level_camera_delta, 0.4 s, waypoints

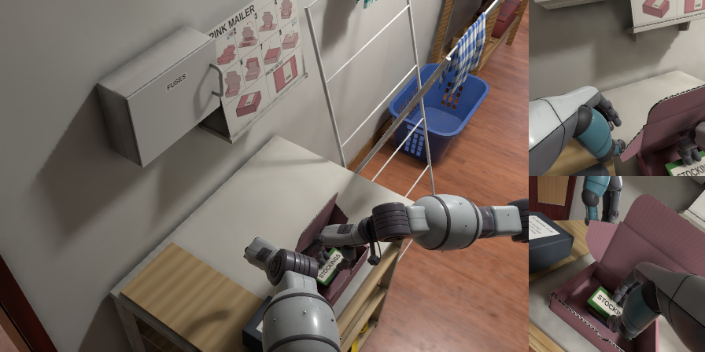R 191 1255 866, -3 100 0, -89 -3 46, 27, tips 21 34 153, 29 83 154, 6 80 153. L 27 1172 798, 20 93 30, 81 1 -59, 29, tips 21 -34 153, 29 -83 155, 6 -83 155. Base. Camera 2094, 0 73 69, 100 0 0

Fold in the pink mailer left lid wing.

R502511500500499497501t500501500i500500500m500503501 L541502513515500489502t502502501i500500500m500500500 B500500500
